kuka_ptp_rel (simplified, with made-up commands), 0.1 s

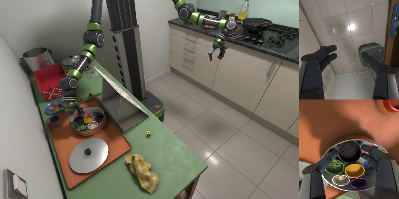R joints 54 29 47 14 -38 158, 457 -704 911, 0 -1 -100, -77 64 0, 59, tips 0 -39 145, 12 38 147, -12 38 147. L joints 20 39 46 33 -109 57, 630 358 1006, 0 0 -100, -31 -95 0, 60, tips 0 39 145, 12 -38 147, -12 -38 147. Torso joints 819. Base. Camera 1251 -693 1627, -62 41 -67, 60 80 -6

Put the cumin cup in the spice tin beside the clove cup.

R: PTP_REL {A1 0.41, A2 -0.53, A3 2.43, A4 -0.15, A5 -1.94, A6 0.09}
R: GRIP(59.5)
L: GRIP(60.1)
